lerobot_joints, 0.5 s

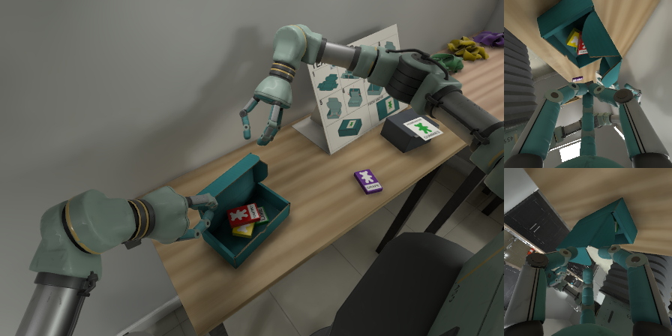R joints 89 35 -78 66 -86 102 -25, 578 -125 201, -15 68 -72, -91 -37 -17, 36, tips 0 -26 147, 23 13 146, -23 13 146. L joints 82 49 -71 102 -86 76 34, 502 100 206, 3 -74 -67, 100 9 -5, 3, tips 0 9 147, 8 -4 146, -8 -5 147. Torso joints 362. Base. Camera 200 252 675, 49 -46 -74, -71 -70 -4
{"right_j1.pos": 89.1, "right_j2.pos": 34.7, "right_j3.pos": -77.9, "right_j4.pos": 66.3, "right_j5.pos": -85.9, "right_j6.pos": 101.9, "right_j7.pos": -24.8, "right_grip.pos": 26, "right_thumb_x.pos": 0.0, "right_thumb_y.pos": -26.4, "right_thumb_z.pos": 146.6, "right_index_x.pos": 22.8, "right_index_y.pos": 13.1, "right_index_z.pos": 146.4, "right_middle_x.pos": -22.6, "right_middle_y.pos": 13.1, "right_middle_z.pos": 146.4, "left_j1.pos": 82.1, "left_j2.pos": 48.5, "left_j3.pos": -70.6, "left_j4.pos": 102.4, "left_j5.pos": -85.9, "left_j6.pos": 76.3, "left_j7.pos": 34.3, "left_grip.pos": 2, "left_thumb_x.pos": 0.0, "left_thumb_y.pos": 9.5, "left_thumb_z.pos": 146.8, "left_index_x.pos": 8.2, "left_index_y.pos": -4.5, "left_index_z.pos": 146.5, "left_middle_x.pos": -8.3, "left_middle_y.pos": -4.8, "left_middle_z.pos": 146.9, "t1.pos": 361.7, "forward.pos": 0.0, "left.pos": 0.0, "turn_left.pos": 0.0}

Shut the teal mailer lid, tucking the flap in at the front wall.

{"right_j1.pos": 89.1, "right_j2.pos": 34.9, "right_j3.pos": -77.8, "right_j4.pos": 66.9, "right_j5.pos": -85.8, "right_j6.pos": 101.7, "right_j7.pos": -24.4, "right_grip.pos": 26, "right_thumb_x.pos": 0.0, "right_thumb_y.pos": -27.0, "right_thumb_z.pos": 146.6, "right_index_x.pos": 22.8, "right_index_y.pos": 13.2, "right_index_z.pos": 146.5, "right_middle_x.pos": -22.5, "right_middle_y.pos": 12.9, "right_middle_z.pos": 146.5, "left_j1.pos": 88.3, "left_j2.pos": 37.8, "left_j3.pos": -77.0, "left_j4.pos": 74.2, "left_j5.pos": -84.9, "left_j6.pos": 95.5, "left_j7.pos": -14.3, "left_grip.pos": 2, "left_thumb_x.pos": 0.0, "left_thumb_y.pos": 9.3, "left_thumb_z.pos": 146.8, "left_index_x.pos": 8.7, "left_index_y.pos": -3.7, "left_index_z.pos": 146.4, "left_middle_x.pos": -7.9, "left_middle_y.pos": -4.6, "left_middle_z.pos": 146.6, "t1.pos": 361.7, "forward.pos": 0.1, "left.pos": 0.0, "turn_left.pos": 0.0}
